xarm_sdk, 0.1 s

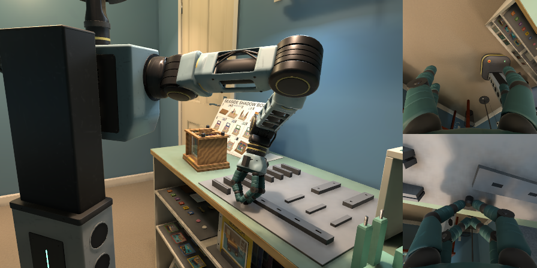R 177 -389 854, -34 15 -93, -38 -92 -1, 10, tips 19 -15 130, 19 11 130, -19 7 131, -19 -4 131. L 385 421 1133, 0 0 -100, 0 -100 0, 112, tips 19 66 131, 19 -66 131, -19 -66 131, -19 66 131. Base. Camera -537 -507 1203, 92 33 -21, 34 -94 2
right.set_servo_cartesian([177.3, -389.2, 853.6, -179.5, 22.0, -22.4])
right.set_gripper_position(80)
right.move_thumb(18.6, -15.2, 130.3)
right.move_index(18.6, 11.5, 130.3)
right.move_middle(-18.6, 6.9, 130.6)
right.move_ring(-18.6, -4.3, 130.8)
left.set_servo_cartesian([384.8, 420.9, 1132.5, 180.0, 0.1, 0.0])
left.set_gripper_position(850)
left.move_thumb(18.6, 66.1, 131.1)
left.move_index(18.6, -66.1, 131.0)
left.move_middle(-18.6, -66.1, 131.0)
left.move_ring(-18.6, 66.1, 131.0)
base.move(0.0, 0.0, 0.0)

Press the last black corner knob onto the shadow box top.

right.set_servo_cartesian([197.3, -377.4, 866.5, -177.9, 19.9, -15.7])
right.set_gripper_position(0)
right.move_thumb(18.6, -8.2, 127.8)
right.move_index(18.6, 0.1, 126.0)
right.move_middle(-18.6, -4.6, 125.2)
right.move_ring(-18.6, 8.2, 124.4)
left.set_servo_cartesian([384.8, 421.1, 1132.6, 179.9, 0.1, 0.0])
